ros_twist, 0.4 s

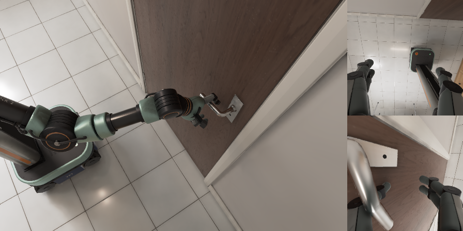R 703 -571 944, 67 -12 -73, -74 -12 -66, 61, tips 0 -40 145, 12 38 147, -12 38 147. L 314 327 1123, 0 0 -100, 0 -100 0, 126, tips 0 75 145, 12 -74 147, -12 -74 147. Camera 375 -812 1757, 23 33 -91, 84 -54 2

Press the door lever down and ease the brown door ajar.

right_twist: {linear: {x: 0.000, y: -0.046, z: -0.042}, angular: {x: -0.34, y: 0.01, z: -0.01}}
right_gripper: {position: 0.060}
right_thumb: {thumb_x: 0.000, thumb_y: 0.000, thumb_z: 0.000}
right_index: {index_x: 0.000, index_y: 0.000, index_z: 0.000}
right_middle: {middle_x: 0.000, middle_y: 0.000, middle_z: 0.000}
left_twist: {linear: {x: 0.000, y: 0.000, z: 0.000}, angular: {x: 0.00, y: 0.00, z: 0.00}}
left_gripper: {position: 0.126}
left_thumb: {thumb_x: 0.000, thumb_y: 0.000, thumb_z: 0.000}
left_index: {index_x: 0.000, index_y: 0.000, index_z: 0.000}
left_middle: {middle_x: 0.000, middle_y: 0.000, middle_z: 0.000}
